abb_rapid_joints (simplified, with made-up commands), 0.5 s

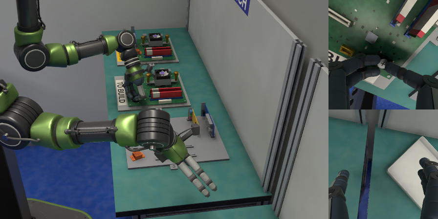R joints -3 22 82 38 -92 49, 697 -105 166, 60 13 -79, 52 -81 26, 126, tips 0 -75 146, 12 74 147, -12 74 147. L joints 45 -13 103 40 -86 96, 347 389 15, 0 0 -100, 79 -62 0, 7, tips 0 11 129, 12 -13 130, -12 -12 130. Torso joints 712. Base. Camera 806 -868 920, -21 79 -58, 96 27 2
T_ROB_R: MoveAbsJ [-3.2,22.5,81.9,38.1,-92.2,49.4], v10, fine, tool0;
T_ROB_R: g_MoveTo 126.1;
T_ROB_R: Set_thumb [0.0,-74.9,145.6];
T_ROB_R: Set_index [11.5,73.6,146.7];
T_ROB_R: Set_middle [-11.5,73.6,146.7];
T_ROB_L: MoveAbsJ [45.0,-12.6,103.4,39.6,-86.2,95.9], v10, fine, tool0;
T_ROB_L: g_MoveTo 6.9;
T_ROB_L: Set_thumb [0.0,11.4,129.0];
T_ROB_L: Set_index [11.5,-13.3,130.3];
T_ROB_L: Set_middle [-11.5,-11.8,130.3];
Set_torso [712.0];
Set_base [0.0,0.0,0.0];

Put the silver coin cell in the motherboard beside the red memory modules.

T_ROB_L: MoveAbsJ [45.1,-12.6,102.8,39.6,-85.8,95.4], v10, fine, tool0;
T_ROB_L: g_MoveTo 3.3;
T_ROB_L: Set_thumb [0.0,9.9,128.3];
T_ROB_L: Set_index [11.5,-11.3,129.8];
T_ROB_L: Set_middle [-11.5,-10.2,129.9];
Set_base [-0.2,-0.1,0.0];
